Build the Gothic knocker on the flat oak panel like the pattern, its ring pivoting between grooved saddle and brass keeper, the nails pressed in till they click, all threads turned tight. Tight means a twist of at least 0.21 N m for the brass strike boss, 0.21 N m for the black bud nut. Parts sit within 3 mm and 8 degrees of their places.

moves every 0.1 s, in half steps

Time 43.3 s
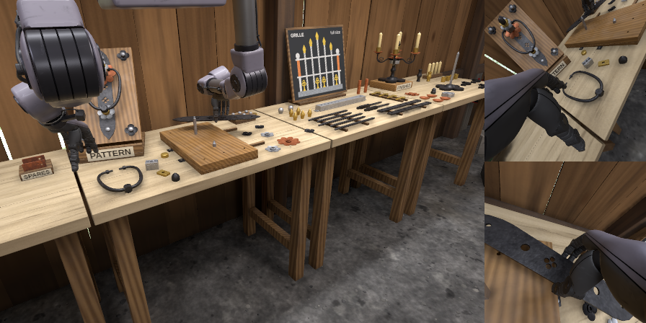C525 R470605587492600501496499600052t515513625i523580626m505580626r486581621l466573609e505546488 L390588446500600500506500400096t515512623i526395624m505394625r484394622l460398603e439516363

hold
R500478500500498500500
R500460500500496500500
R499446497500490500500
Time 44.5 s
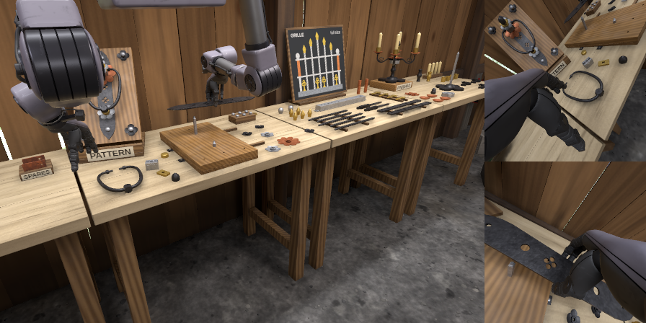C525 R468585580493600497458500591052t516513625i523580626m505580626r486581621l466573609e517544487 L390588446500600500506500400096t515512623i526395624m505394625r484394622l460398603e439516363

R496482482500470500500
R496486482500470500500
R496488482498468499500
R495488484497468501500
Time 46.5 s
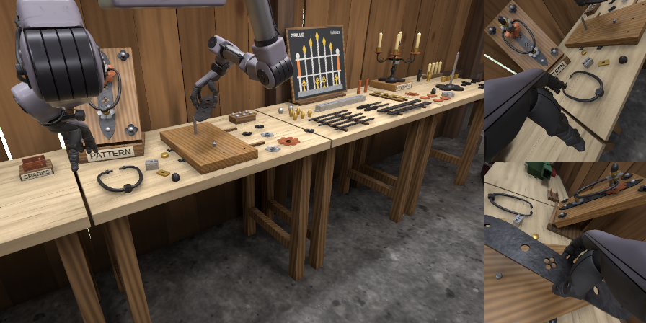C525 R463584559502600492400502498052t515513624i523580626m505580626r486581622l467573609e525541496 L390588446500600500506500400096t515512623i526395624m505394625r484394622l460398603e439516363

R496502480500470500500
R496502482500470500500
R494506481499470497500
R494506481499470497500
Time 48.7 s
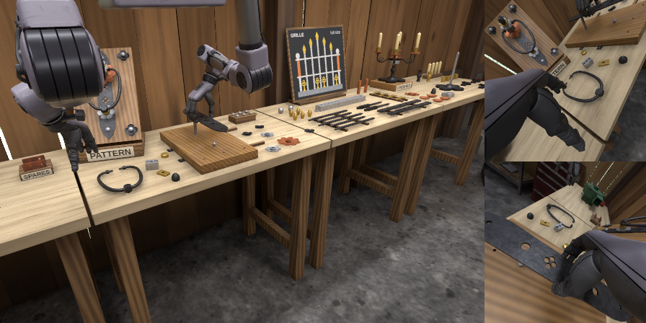C525 R460594549507600495416503446052t516513625i524580625m505580626r486580622l466573609e510544495 L390588446500600500506500400096t515512623i526395624m505394625r484394622l460398603e439516363

R500496500
R498498499
R498502499501498503500
R497504501
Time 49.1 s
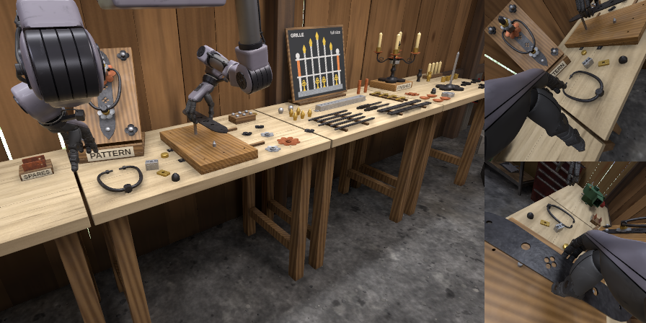C525 R460595549506600495416502445052t516513625i524580625m505580626r486580622l466573609e510544495 L390588446500600500506500400096t515512623i526395624m505394625r484394622l460398603e439516363

R500504500
R499502502t502535491i499481497r499495499l500499500
R500504500
R499504502
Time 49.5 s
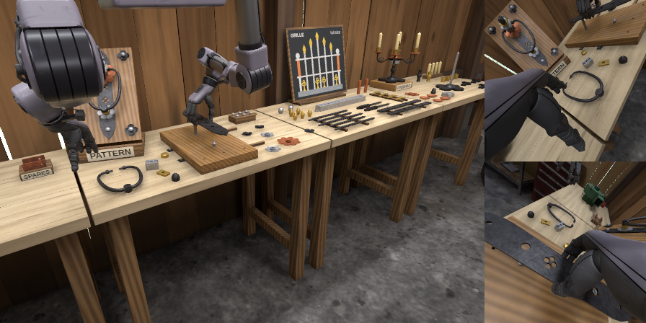C525 R460596549506600495416502445052t516513625i524580625m505580626r486580622l467573609e509544495 L390588446500600500506500400096t515512623i526395624m505394625r484394622l460398603e439516363

R499502502
R499500502
R500500500
R500500500
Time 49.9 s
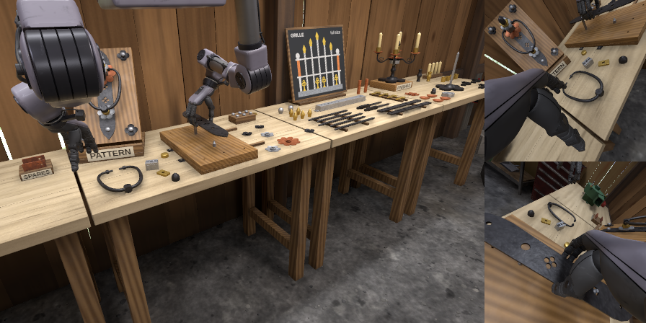C525 R460597549506600496416502445052t516513625i524580625m505580626r486580622l467573609e509545495 L390588446500600500506500400096t515512623i526395624m505394625r484394622l460398603e439516363

R500500500
R499500502
R499500502
R500500500
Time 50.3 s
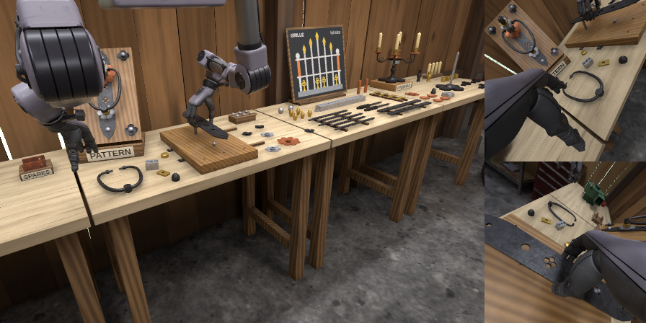C525 R460599549506600495416502445052t516513625i524580625m505580626r486580622l467573609e509545495 L390588446500600500506500400096t515512623i526395624m505394625r484394622l460398603e439516363

R500500500
hold
hold
hold
R499504502
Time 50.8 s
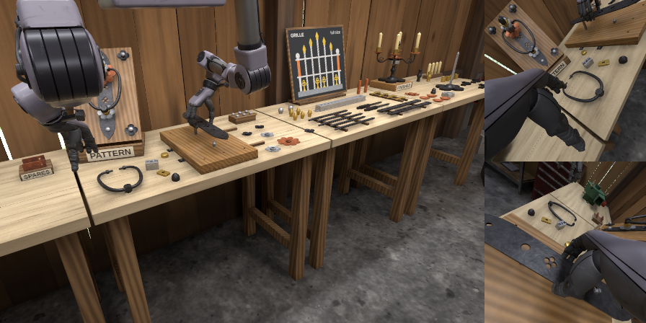C525 R460599549506600495416502445052t516513625i524580625m505580626r486580622l467573609e509545495 L390588446500600500506500400096t515512623i526395624m505394625r484394622l460398603e439516363

R499512502
R500518500t501535491i499481497r499496500l500501500
R502522501
R502526501
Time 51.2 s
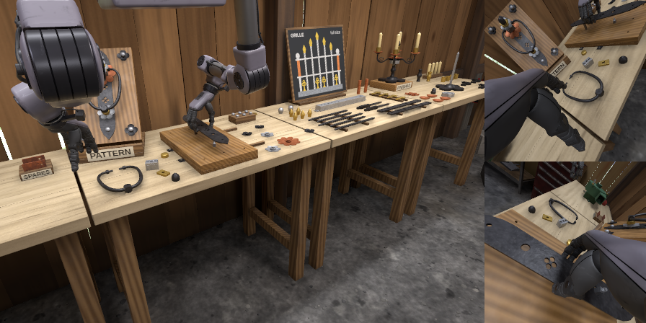C525 R460604549506600495416502445052t515513624i524580625m505580626r486581622l466573609e508545495 L390588446500600500506500400096t515512623i526395624m505394625r484394622l460398603e439516363

R499526502
R498524499
R500522500
R500512500
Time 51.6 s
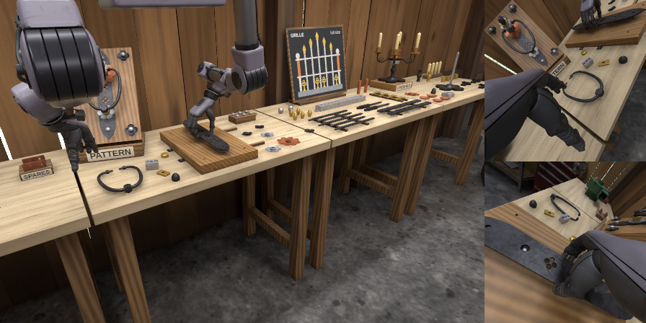C525 R460610549506600496416502446052t514513624i523580626m505580626r486581622l466573609e506545495 L390588446500600500506500400096t515512623i526395624m505394625r484394622l460398603e439516363

hold
hold
Rt504535491i499481497r499495500l500499500
hold
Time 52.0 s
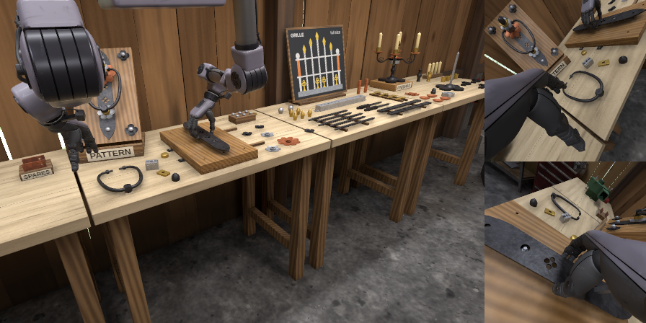C525 R460611549506600496416502445052t514513624i523580626m505580626r486581622l466573609e506545495 L390588446500600500506500400096t515512623i526395624m505394625r484394622l460398603e439516363

R500498500501500498500
R500500500502500496500
R499502502
R501504503
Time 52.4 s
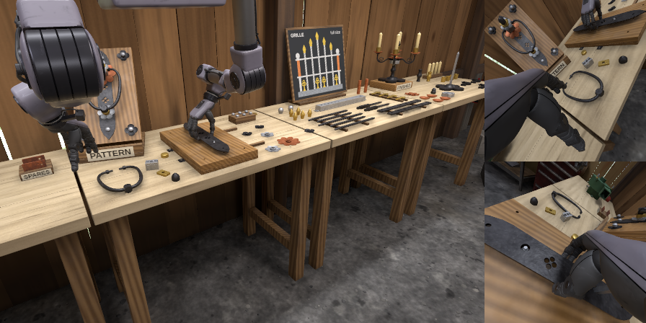C525 R460612549507600496416504446052t515513624i523580626m505580626r486581622l467573609e505545495 L390588446500600500506500400096t515512623i526395624m505394625r484394622l460398603e439516363

R501504503
R501504503
R499504502i499481496r499495499l500501500
R500504500
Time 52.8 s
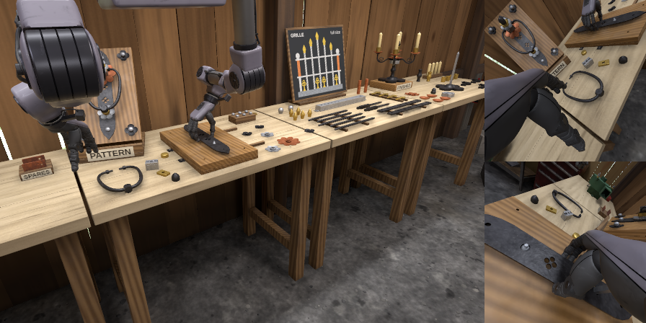C525 R460613549507600496416504445052t515513625i523580625m505580625r486580622l467573609e504545495 L390588446500600500506500400096t515512623i526395624m505394625r484394622l460398603e439516363

R500506500
R502508501
R502494501
hold
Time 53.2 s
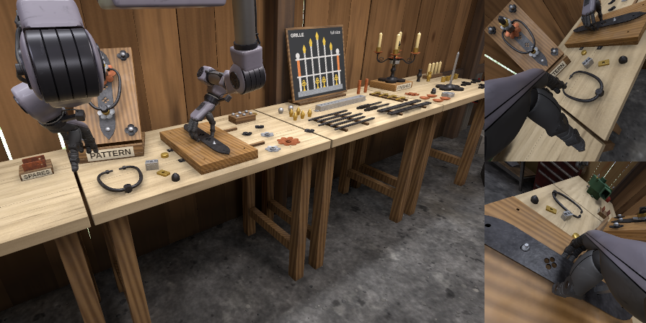C525 R460613549506600496416503445052t515513625i523580625m505580625r486580622l466573609e505545495 L390588446500600500506500400096t515512623i526395624m505394625r484394622l460398603e439516363

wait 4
Rt504532492i499483497m500490498r499496500l500499500
Rt503524496i500487499m500492499r499497500
Rt503519497i500490499m500493499r499498500
Rt502516498i500492499m500494499r499498500l500501500
Rt502513498i500492499m500495499r499498500
Rt501511499i501494499r499499500
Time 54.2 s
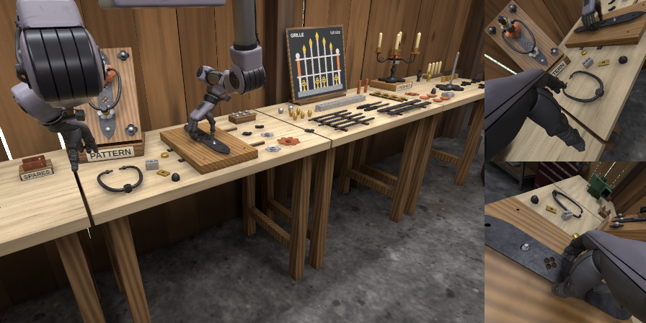C525 R460613549507600496416504445054t515512624i524580625m505581625r486581622l466574609e504545495 L390588446500600500506500400096t515512623i526395624m505394625r484394622l460398603e439516363

Rt501509499i501495499m500496499r499499500
R502500501i500495499r499499500
R502508501500502500500t501507500i500496500m500497500r499499500
Rt500502500i500499500m500499500
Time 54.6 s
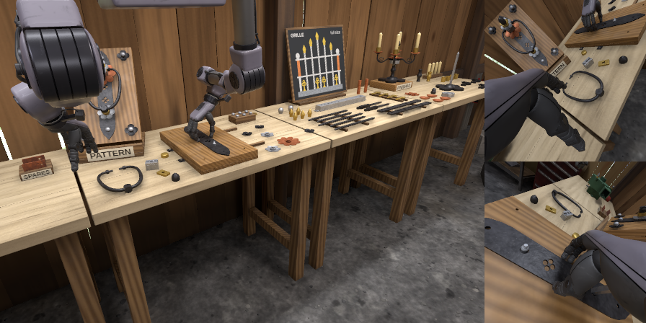C525 R460613549507600496416503446048t516517624i523579625m505580625r486581622l466574609e504545495 L390588446500600500506500400096t515512623i526395624m505394625r484394622l460398603e439516363

Rt499495500i500502500m500501501r500501500
Rt499494500i500502500m500502500r500502500l500501500
Ri500502500m500502501l500502500
Rt500497500i500502500m500502501r500502500
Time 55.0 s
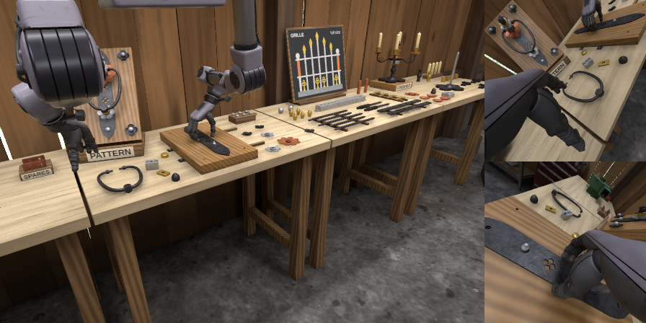C525 R460614549506600496416503446055t515511624i524581625m505581624r486582622l466575609e505545495 L390588446500600500506500400096t515512623i526395624m505394625r484394622l460398603e439516363

R502504501t500496500i500504500m500505501r500504500l499504500
R500492500t500496500i500504500m500506501
R500480500m500507501
R501474498i500501500m500502500l499503500
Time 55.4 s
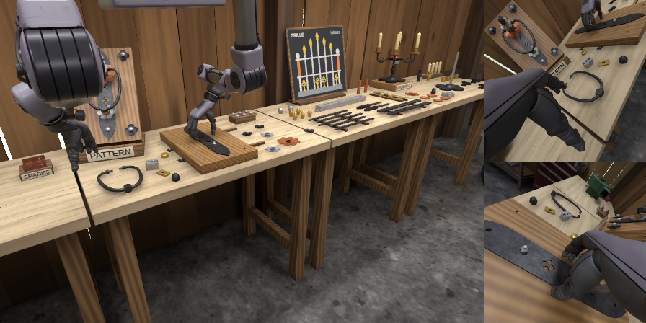C525 R460611549507600496416504446064t515507624i524585625m505587625r486586622l465578609e505545495 L390588446500600500506500400096t515512623i526395624m505394625r484394622l460398603e439516363

R501474498m500499500l499506500
R501484498t500501500l499506500
Rt500501500l499505500
hold
hold
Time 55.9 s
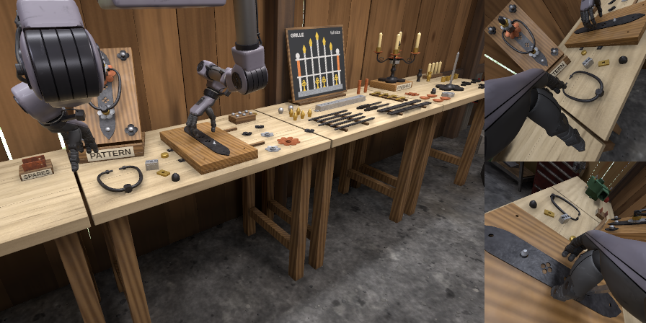C525 R460608549507600496416504446063t515508624i524585625m505586625r486586622l464586610e506545494 L390588446500600500506500400096t515512623i526395624m505394625r484394622l460398603e439516363

hold
hold
R499500502
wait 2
R498500499
hold
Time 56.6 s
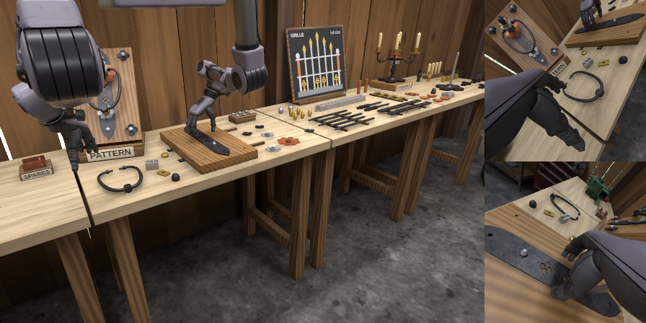C525 R460608549507600496416504446063t515508624i524585625m505586625r486586622l464586610e506545495 L390588446500600500506500400096t515512623i526395624m505394625r484394622l460398603e439516363

hold
Rt500498500i500503501m500495499r500498499
Rt500492501i501509502m500478490r501483495l501495501
Rt500485500i501515500m500465472r503461477l506472495
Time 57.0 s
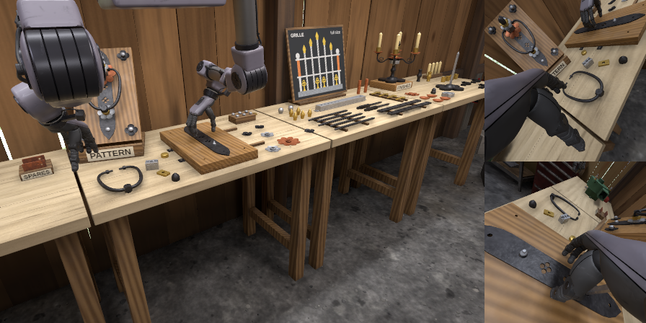C525 R460608549507600496416504446064t515503625i525592627m505572620r487576619l464583610e506545495 L390588446500600500506500400096t515512623i526395624m505394625r484394622l460398603e439516363

Rt500483499i501515499m500466457r503459458l510452473
Rt500488498i501510498m500479464r501474454l508460455
Rr500491469l503480458
Rm500498493r500498488
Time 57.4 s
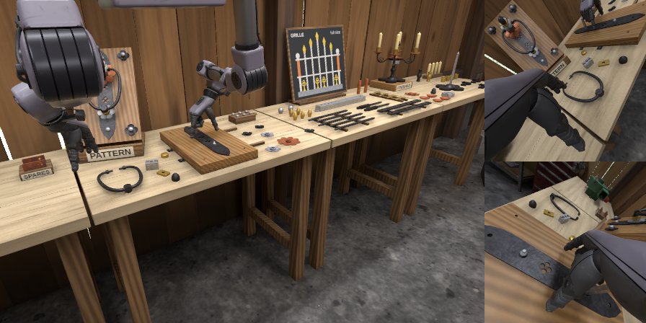C525 R460608549507600496416504446071t515489623i526605625m505543579r489540571l473537566e506545495 L390588446500600500506500400096t515512623i526395624m505394625r484394622l460398603e439516363

Rm500500495r500499494l500501491
Rm500500496r500500496l500501496
Rm500500497
hold
hold
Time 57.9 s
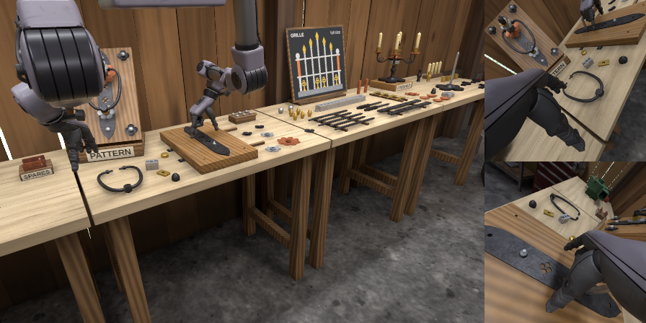C525 R460608549507600496416504446071t515488623i526605625m505543575r489540566l473537560e506545495 L390588446500600500506500400096t515512623i526395624m505394625r484394622l460398603e439516363

R521492497498498499500t500506501i499496501
R548486493496494498500t500510501i499492501
R580486491495490497500t500512501i499490501
R597492488493488496500t500511499i499490500
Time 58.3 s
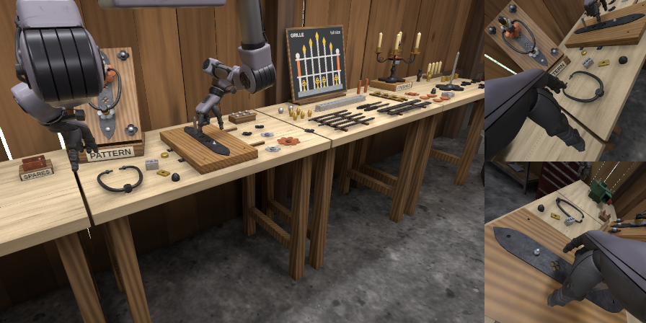C525 R469606547508599494418504443058t515498624i525597626m505543574r489540566l473538560e515544495 L390588446500600500506500400096t515512623i526395624m505394625r484394622l460398603e439516363

R606496488494488495500t500511493i499490496
R607500487494488495500t500511488i499489491
R606502486493488496500t500511485i499490487
R607502487493488496500t500510490i499490488
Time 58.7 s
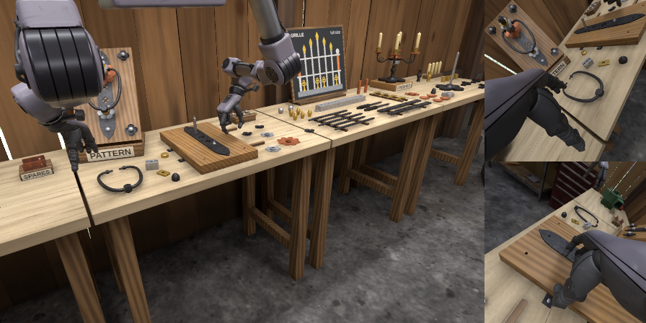C525 R490605545512599491423504436038t515511616i524584620m505543574r489540566l473538560e534537496 L390588446500600500506500400096t515512623i526395624m505394625r484394622l460398603e439516363

R605504487492488494500t500510495i499491492
R607508487492488494500t500509499i499490497
R606512486494488495500t501503499i500501500
R600512487494488495500t501505499i500499499m500500497r500500497l500500498
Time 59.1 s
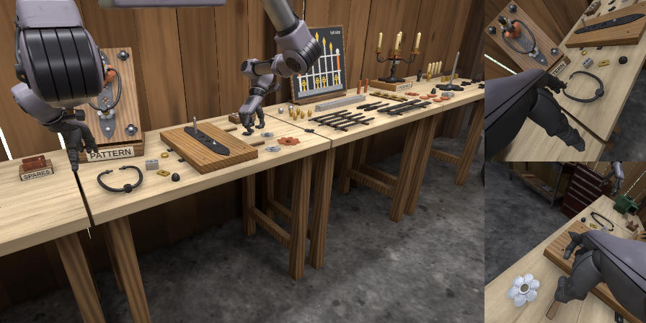C525 R515607541517598487430503429020t515523609i523572610m505543574r489540566l473537560e548529498 L390588446500600500506500400096t515512623i526395624m505394625r484394622l460398603e439516363

R584516488496490496500t501500500i500497500m500500499r500500499l500500499
R560518492497492496500t500498500i500497499
R530514495t500499500i500496499m500500499r500500499l500500499
R510506498i500498500m500500501r500500501l500500501
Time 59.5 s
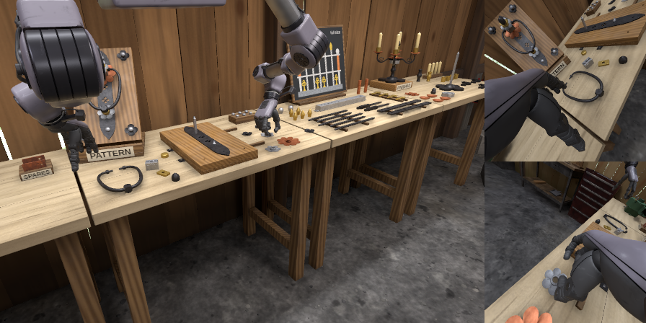C525 R529610539520597486434502425020t516522608i523570609m505543573r489540565l473538559e552526499 L390588446500600500506500400096t515512623i526395624m505394625r484394622l460398603e439516363

Ri500498500
Rt500502499i500497499m500500499r500500499l500500499
R499504502t499500500i500499500m500500501r500500501l500500501
R499526502t500502500i500498500m500501500r500501500l500501500
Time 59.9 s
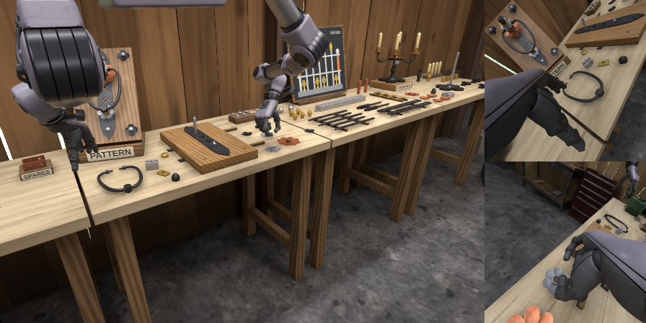C525 R529610539520597486434503425017t516524608i523567609m505543573r489540565l473538558e551526499 L390588446500600500506500400096t515512623i526395624m505394625r484394622l460398603e439516363

R501548503498498499500t500500501i500501501m500500502r500500502l500500501
R499554502r500500501
R499548502
R502540501i500501500
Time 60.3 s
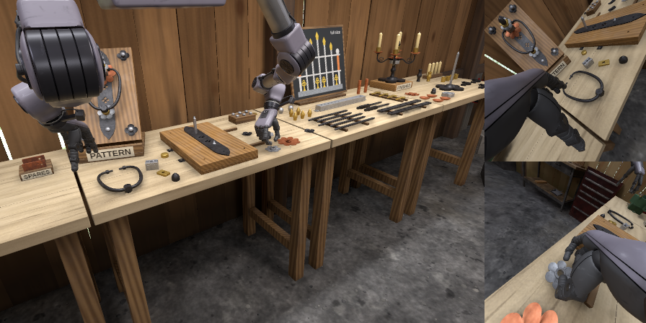C525 R529621540520597485435502424017t516524609i523568610m505543575r489540566l473538559e541533501 L390588446500600500506500400096t515512623i526395624m505394625r484394622l460398603e439516363

R500530500t500502500i500498500
R497516501t500505500i500495500
hold
R502500501i500495500
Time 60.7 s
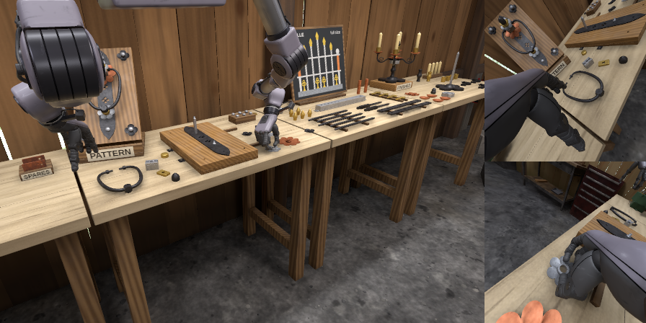C525 R529625540521597485435502424011t516528609i522564610m505543575r489540566l473538559e537534502 L390588446500600500506500400096t515512623i526395624m505394625r484394622l460398603e439516363

Ri500495500
Rt500501500i500495500
Rt500502500i500495500
Rt500501499i500498499m500500499r500500499
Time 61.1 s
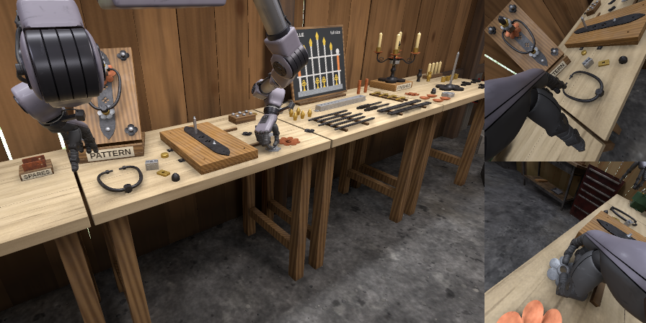C525 R529625540521597485435502424008t516529609i522560610m505543575r489540566l473538559e538534502 L390588446500600500506500400096t515512623i526395624m505394625r484394622l460398603e439516363

Rt501506497i500494496m500500497r500500497l500500498
R500494500t501511495i499491494
R500486500i499490494m500500497r500500497l500500497
R500478500t502513495i499488494m500500497r500500497
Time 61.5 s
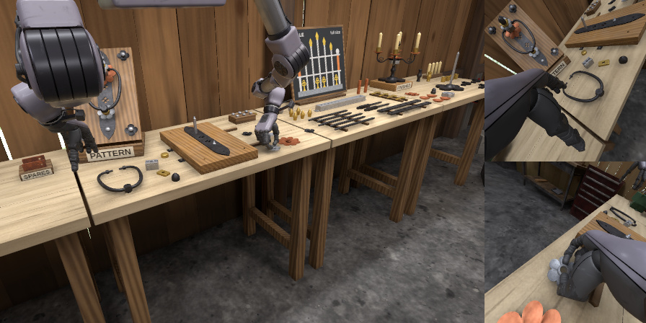C525 R529624540521597485435502424008t515529609i522560610m505543572r489540564l473538558e539534502 L390588446500600500506500400096t515512623i526395624m505394625r484394622l460398603e439516363

R500474500m500500497l500500498
R500468500t503514494m500500497r500500497l500500498
R501468498i499488493m500500497r500500497l500500498
R500478500
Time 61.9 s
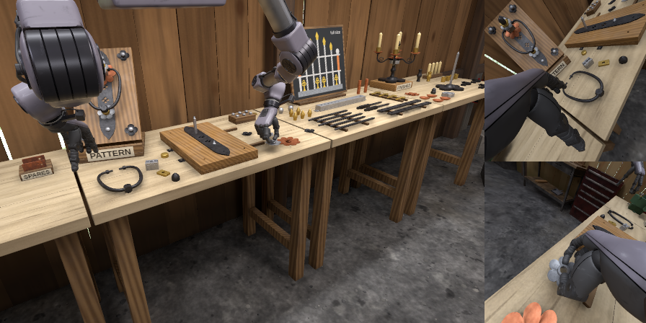C525 R529618540521597486435503424008t514529609i522560610m505543568r489540560l473538555e545531500 L390588446500600500506500400096t515512623i526395624m505394625r484394622l460398603e439516363

Rm500500497r500501497l500501498
R500498500
Rm500500497l500501498
Rm500501498r500501499l500501498
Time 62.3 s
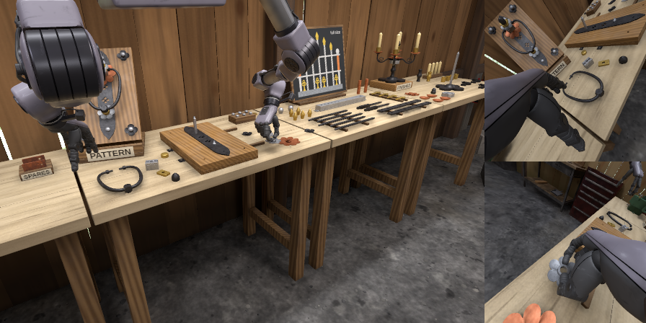C525 R529616540521597485435502424008t514529609i522560610m505544565r488541557l473538553e546530500 L390588446500600500506500400096t515512623i526395624m505394625r484394622l460398603e439516363

R496498500500502500500
R482490500500514500500
R463478497500530500500
R441474493498548499500
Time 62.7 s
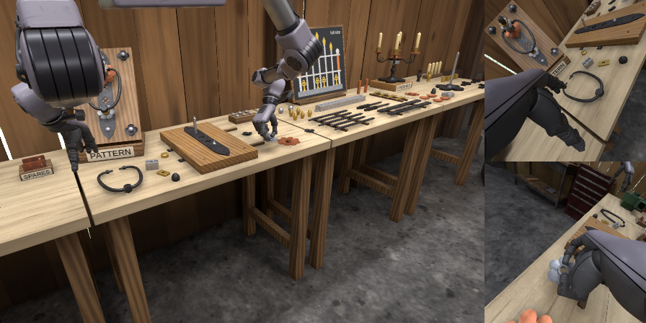C525 R525614539519597483427503431008t514529609i522560610m505544563r488542556l472539551e548529499 L390588446500600500506500400096t515512623i526395624m505394625r484394622l460398603e439516363

R425474489498560499500
R419478488498566499500
R417480487498568499500
R417482487498568499500
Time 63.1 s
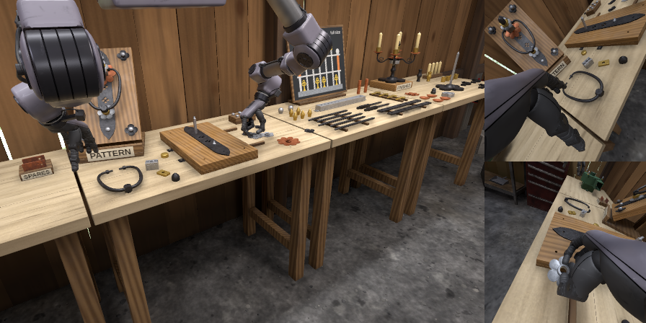C525 R511609537513596476406504465008t514529609i522560610m505544563r488542556l472539551e554526494 L390588446500600500506500400096t515512623i526395624m505394625r484394622l460398603e439516363

R414484488499568502500
R417488487499568502500
R415490487499570502500
R415492487499568502500
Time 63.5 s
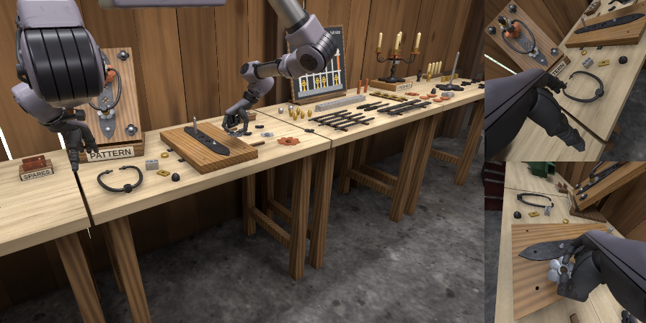C525 R490606534498596471402504520008t514529609i522560610m505544563r488542556l472539551e553528482 L390588446500600500506500400096t515512623i526395624m505394625r484394622l460398603e439516363

R415492487499568502500t504513494m500501499r500501499l500501500
R423496488500562500500
R435504487500554500500
R459516493500534500500
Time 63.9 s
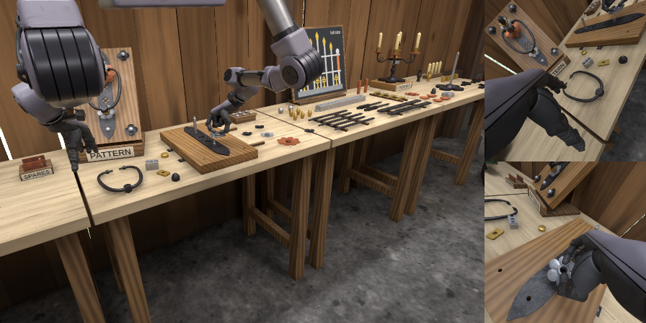C525 R474605532485595474421504561009t515529609i522560610m505545562r488543555l472540551e538536463 L390588446500600500506500400096t515512623i526395624m505394625r484394622l460398603e439516364

R483522498500514500500
R498516504
R500506500
hold
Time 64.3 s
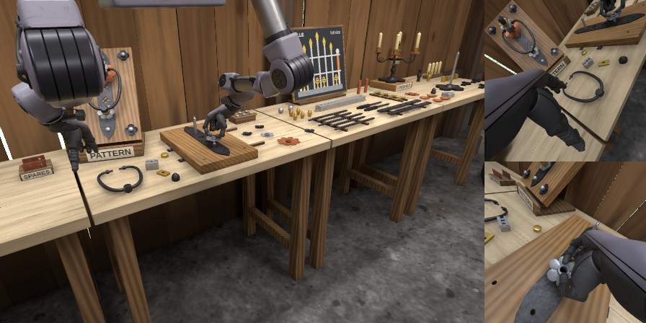C525 R471609532483595475425504566009t515529609i522560610m505545562r488543555l472540551e534537460 L390588446500600500506500400096t515512623i526395624m505394625r484394622l460398603e439516363

hold
hold
R500502500504498497500
R500502500504496496500
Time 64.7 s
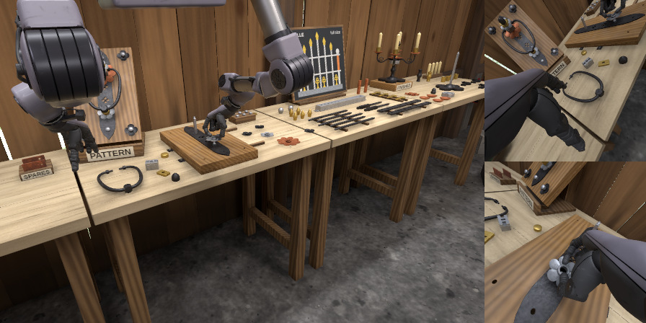C525 R471609532484596476424504565009t515529609i522560610m505545562r488543555l472540551e533537460 L390588446500600500506500400096t515512623i526395624m505394625r484394622l460398603e439516363

R499502497504496493500
R498502499504496493500
R498504499
R500508500
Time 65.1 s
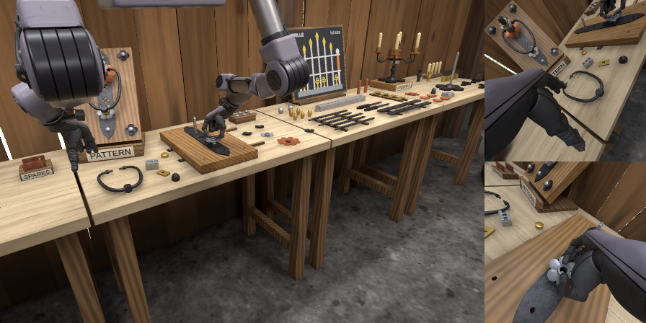C525 R471610531488597478423505564009t515529609i522560610m505545562r488543555l472540551e530538459 L390588446500600500506500400096t515512623i526395624m505394625r484394622l460398603e439516363

R502510501
R500510500
R500510500
R500510500
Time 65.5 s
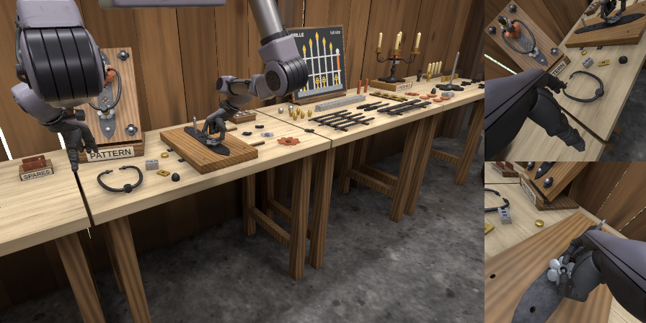C525 R471612531488597478423505563009t515529609i522560610m505545562r488543555l472540551e530539459 L390588446500600500506500400096t515512623i526395624m505394625r484394622l460398603e439516363

R500510500
R500510500
R500510500
R500508500
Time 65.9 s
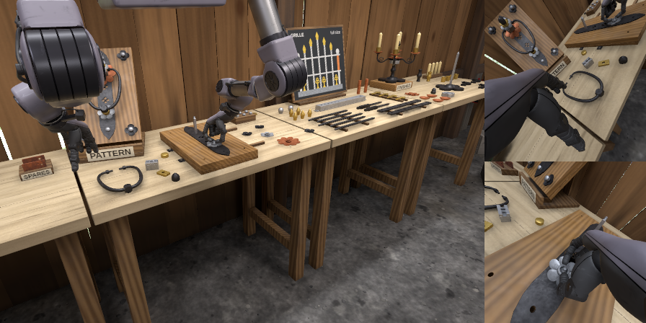C525 R471614531488597478423505564009t515529609i522560610m505545562r488543555l472540551e529539459 L390588446500600500506500400096t515512623i526395624m505394625r484394622l460398603e439516363

R500506500
hold
hold
Rt503510496i499490495
Rt501504499i500496498
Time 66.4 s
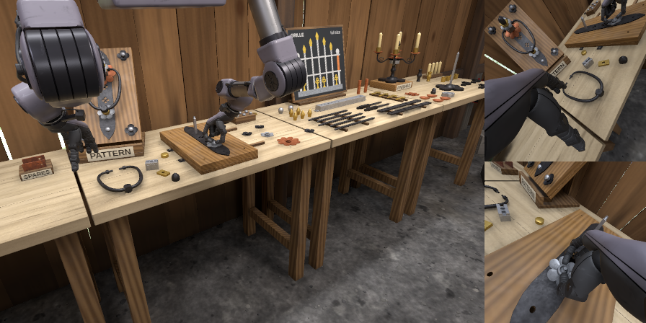C525 R471615532488597478423505564009t515529609i522560610m505545562r488543555l472540551e529539460 L390588446500600500506500400096t515512623i526395624m505394625r484394622l460398603e439516363

Rt500499500i500501500
R500498500i500501500
R501480498
R506462501500504500500t500498500i500503500m500499502r500499502l500499502
